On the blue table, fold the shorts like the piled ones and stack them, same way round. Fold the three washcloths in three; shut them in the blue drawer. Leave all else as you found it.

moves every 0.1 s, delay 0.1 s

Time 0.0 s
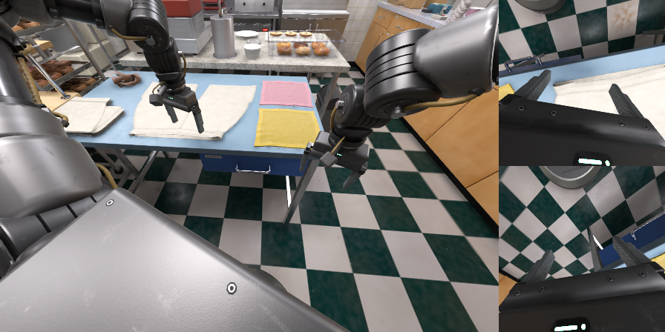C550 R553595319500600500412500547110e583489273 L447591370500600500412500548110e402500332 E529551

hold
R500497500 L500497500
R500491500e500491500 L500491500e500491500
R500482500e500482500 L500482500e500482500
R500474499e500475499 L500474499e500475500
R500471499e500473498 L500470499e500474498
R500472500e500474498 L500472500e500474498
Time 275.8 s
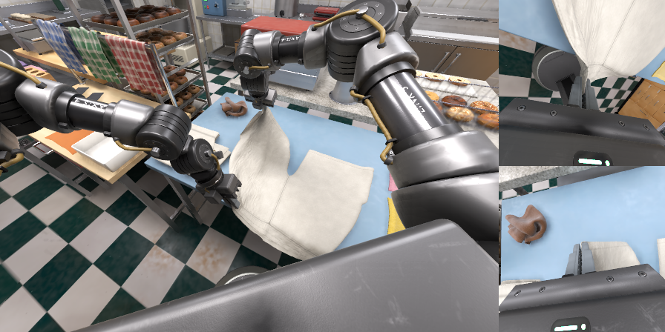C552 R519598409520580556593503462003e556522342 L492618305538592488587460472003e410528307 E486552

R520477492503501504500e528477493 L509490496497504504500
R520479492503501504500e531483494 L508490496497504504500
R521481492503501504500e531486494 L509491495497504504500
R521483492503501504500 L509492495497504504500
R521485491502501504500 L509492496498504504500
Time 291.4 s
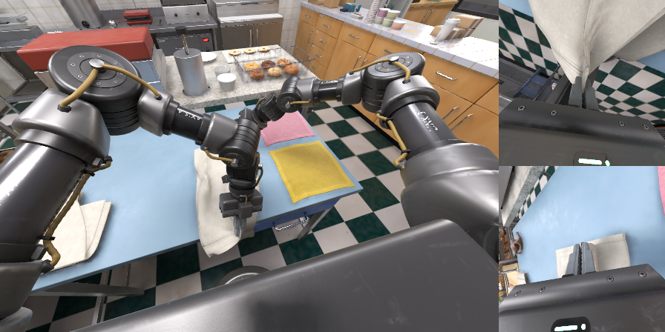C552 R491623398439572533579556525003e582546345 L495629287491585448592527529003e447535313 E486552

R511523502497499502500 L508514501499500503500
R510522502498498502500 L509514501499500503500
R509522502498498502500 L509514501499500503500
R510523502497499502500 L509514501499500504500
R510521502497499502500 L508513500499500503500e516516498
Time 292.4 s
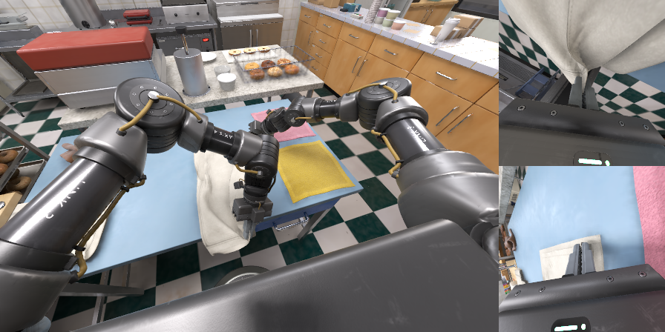C552 R497637400435571527576560524003e585557345 L500638288486583446590534528003e459543312 E486552

hold
hold
hold
hold
hold
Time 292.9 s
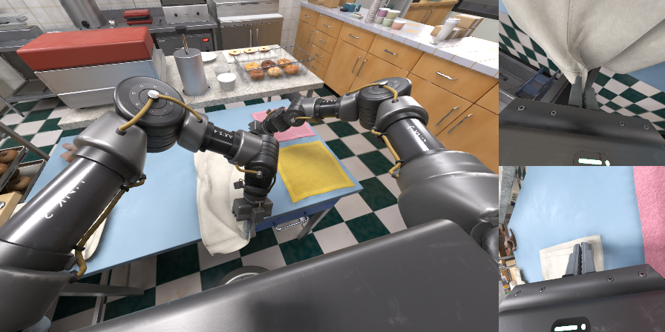C552 R497637400435571527576560524003e585557345 L500638288486583446590534528003e459543312 E486552

hold
L499500500
R498500499 L495500499
R496500499500500500521 L491500499500500501521
R496499499 L492500499
R500496499500500500524 L497498501500500500519
R508489497 L502490506503500498500
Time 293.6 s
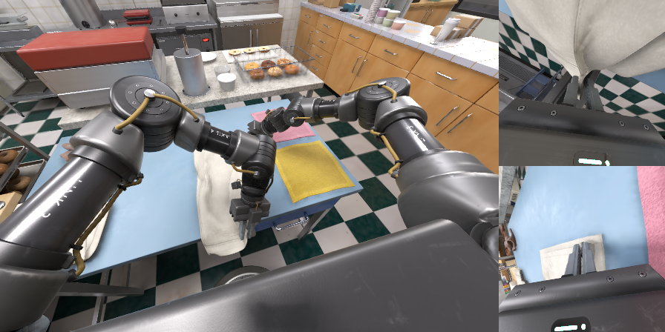C552 R496636399435571527576560524019e584557345 L498638287485583446590534528027e457543312 E486552

R516482495500500500504 L506481512505500496503
R521476493 L507472517507501495500
R520475492500500500506 L505470519507501494506
R512479493498504497500 L501473517507498494500
R504484496495508493505e495475501 L497479512506494494506
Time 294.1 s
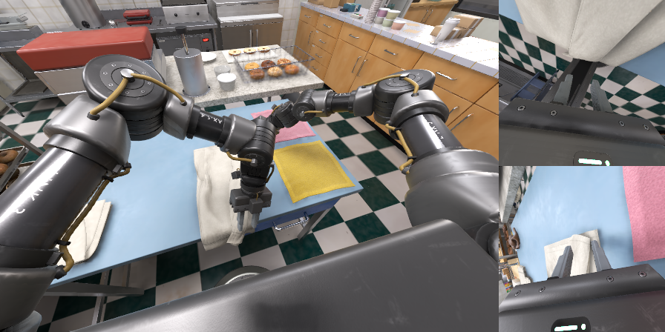C552 R504626397437572528577559522036e593550343 L500626295492589455592524531036e451533312 E486552

R497487497494510490500 L492483508505491494500
R495489497494510489506 L489485506506490494506
R495490497494510489500 L488486505506491494500
R495489497494510490506 L489486504506491494505
R494489497495511490500 L488487503505491494500
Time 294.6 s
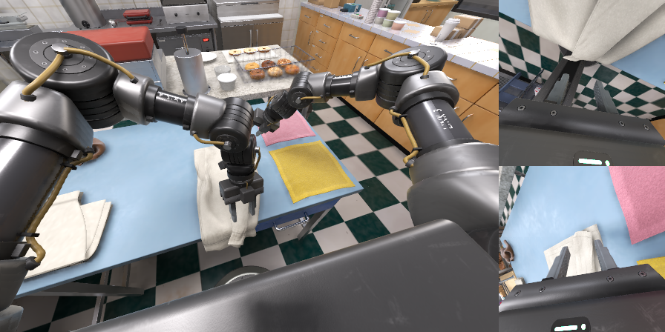C552 R502621395455584530588547503053e583539344 L496618298507593464588511546053e434528312 E486552

R492491496495511490505 L487488502505491494506
R491493496494511489500 L485490502505491494500
R491493497494510490506 L485491502506491494506
R491494496494510490500 L487493502506491494500
R492495496494510490506 L488494503506491495505
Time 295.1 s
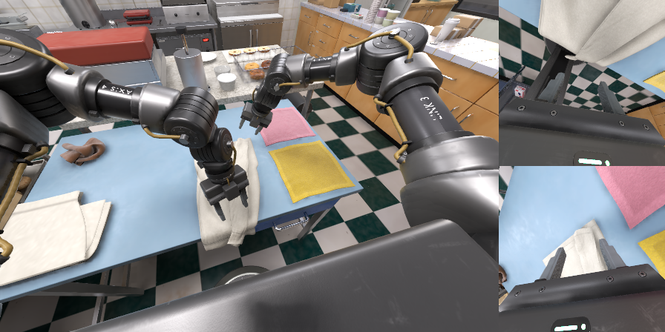C552 R499617394472592528593533485064e567532345 L490614299520595474581499558065e416527309 E486552

R492497496494511489500 L489496503505491495500
R492498496495511490504 L490497504505491495504
R491500494496512493500 L491499505503489496500
R492500494496513497504 L492500506500488498504
R493502493496515499500 L494502506498487499500
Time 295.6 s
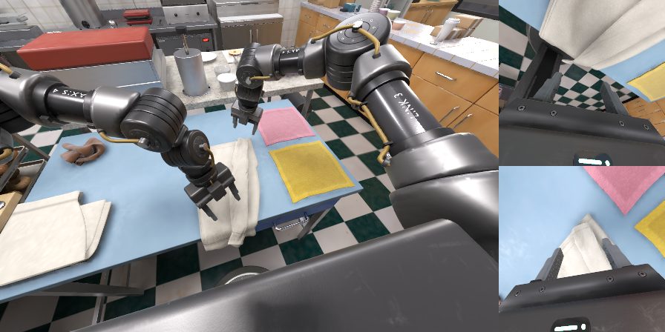C552 R495616391491597523592517465078e550530344 L485612301531594485570488571078e404529305 E486552

R493503494497515499503 L495503507497488499504
R492504492497515498500 L494505507497487499500
R491504492497515499504 L493506507497487499504
R490504491497514499500 L493506507497487500500
R492505491497515499504 L495506507497488500504e492505498
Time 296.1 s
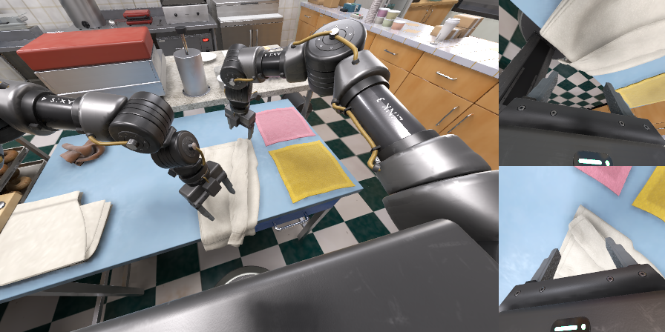C552 R491618388498598519581513442085e541533343 L481615304535593488553491584086e398533304 E486552

R492506490497515499500 L496507507498488500500e492506498
R492506490497515499504 L495508507498487499504e492508497
R490506489497514499500e479503494 L494508507498487499500e491508496
R489506489497514499504e478502493 L493508507497487499504
R491506490497515499500e479503493 L494508507497487500500
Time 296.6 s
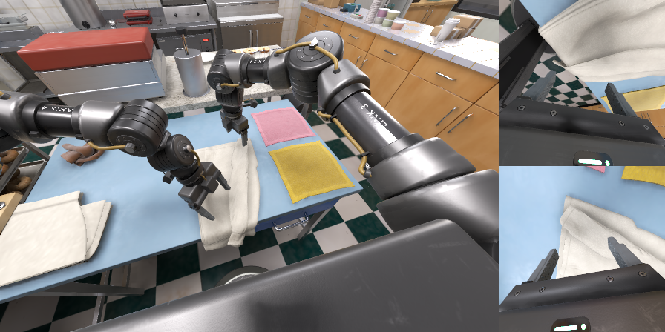C552 R487621383504599514564508424097e532535340 L479618308538592492534494594098e394536302 E486552

R492506490497515499504e481507494 L495508508497487500504
R492507489497515499500e480506493 L496508508498488500500
R491507489497515499504e480504492 L495508508498488499504
R490506490497515499500 L494507507498487499500
R491504491497514499500 L494507506498488499500
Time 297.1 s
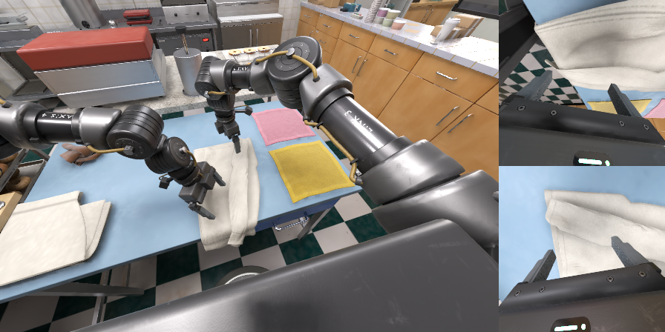C552 R482624378508599507543503410105e522538337 L476622312540592496513499599106e390540301 E486552

R495503494498509499500 L496505504498492500500
hold
hold
hold
hold
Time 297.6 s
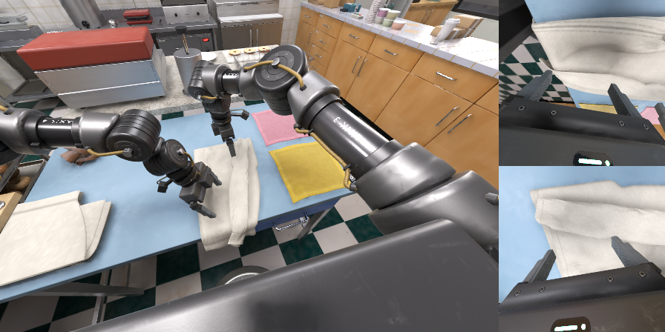C552 R481625376510599504533500406105e519539335 L475624313540591498504501600106e389542301 E486552

R496505497500504501500 L499506501501496498500
R492511494499509502503 L499513503501492497503
R490515492499512503500 L499518504500490497500
R490515493499512503505 L500517504500490497504
R493515494499512503500 L501517504501490496500
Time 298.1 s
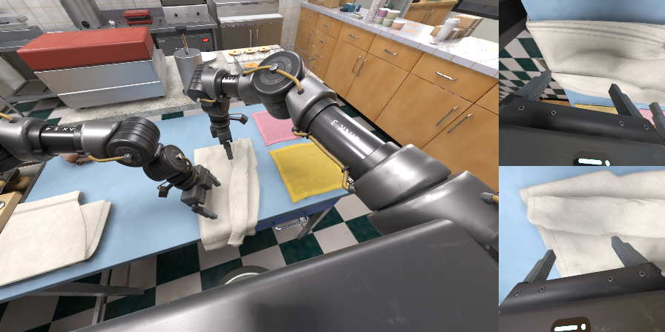C552 R478629374508600502522500403110e519544336 L475628314543590502494500600110e387548299 E486552

R495514496499511502500 L501516503501490496500
R498515498500509501500 L502516502501493497500
R499516499500505501500 L502515501501497497500
R502515500500503500500 L504513501501500497500
R504512501500502500500 L506510502
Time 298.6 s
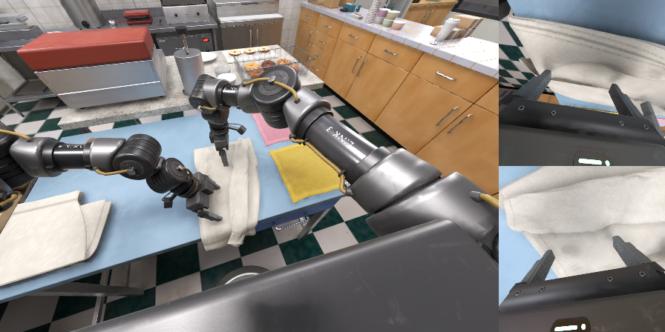C552 R476637372505600500508500400110e518550336 L475636315548587509483500599110e384558297 E486552

R507507502501502498500 L510506502500500498500
R512503502501501497500 L514502502500500498500
R518500503500500495500 L519500503500500498500
R523499503500500495500e508494504 L522500504501500498500e517501511
R525499504500500495500 L524500504501500498500e517502510
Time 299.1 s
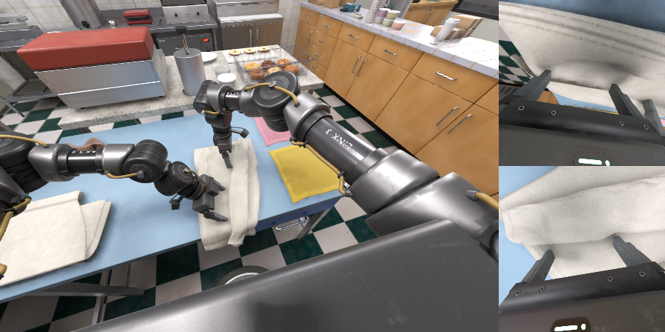C552 R482639374510600500506500400110e520550336 L482638317551586509483500599110e389561300 E486552

R526500504500500495500 L524500504
R523499503500499495500 L523499504500500498500
R520499503500499496500 L521499504500500498500
R518499503501499497500e511492504 L520499503500500498500
R518499503500499497500e510490506 L520499503500500498500
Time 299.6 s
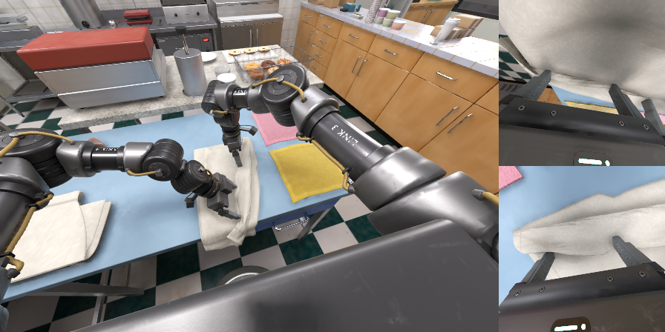C552 R492639375517599501507500400110e525548339 L492638319553584509483500599110e397563304 E486552

R518498502500498498500 L520498503501500498500
R518498502500498498500 L520498503501500498500
R517498502500499497500 L519498503501500498500
R517499503500499497500 L519498503500500498500
R518498504500499498500 L517498503
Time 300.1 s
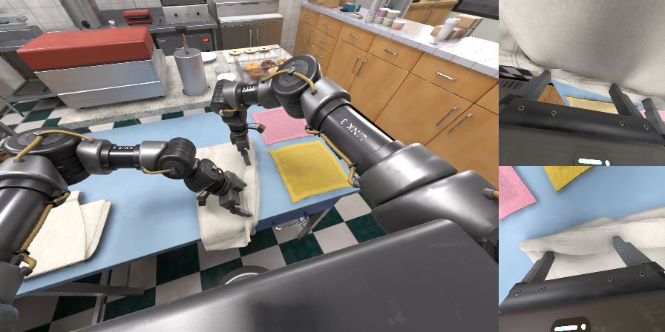C552 R501638377521598502509500400110e530545341 L502637320556582510484500599110e404564307 E486552

R519498504500498499500 L517498503500500499500
R519498503500498499500 L518498503500500499500
R519497504 L517498504e514498505
R519497504501498499500 L517498504501500499500e515497505
R518498504 L515498503501500499500
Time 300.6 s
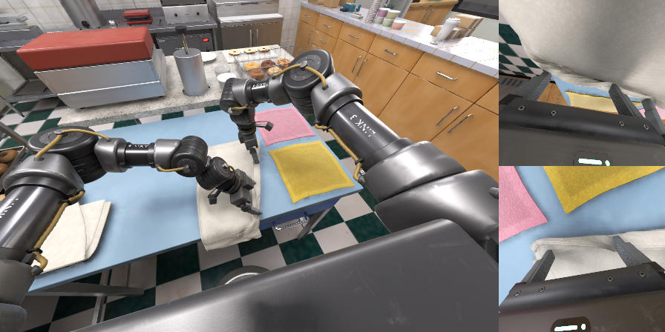C552 R510637379523597502512500401110e538543343 L510637322557581509484500599110e411564309 E486552

R512499502500499499500 L510498502
hold
hold
hold
R500500500 L500500499
